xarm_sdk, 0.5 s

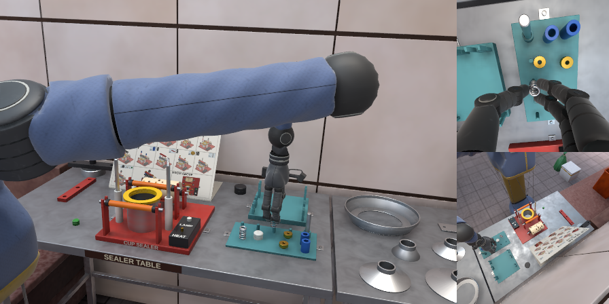R 691 -614 72, 0 0 -100, -98 17 0, 9, tips 0 -17 177, 15 16 178, -15 13 178. Base. Camera -452 -700 659, 93 20 -32, 22 -97 4
arm.set_servo_cartesian([691.2, -613.6, 71.6, -179.8, 0.0, -100.0])
arm.set_gripper_position(51)
arm.move_thumb(0.0, -17.2, 176.6)
arm.move_index(15.2, 15.8, 178.2)
arm.move_middle(-15.2, 12.9, 178.1)
base.move(0.0, 0.0, 0.0)

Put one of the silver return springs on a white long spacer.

arm.set_servo_cartesian([671.6, -541.0, 158.2, -180.1, -0.1, -97.3])
arm.set_gripper_position(0)
arm.move_thumb(0.0, -7.7, 173.2)
arm.move_index(15.2, 7.8, 175.7)
arm.move_middle(-15.2, 6.3, 175.6)
base.move(0.0, -0.1, 0.0)
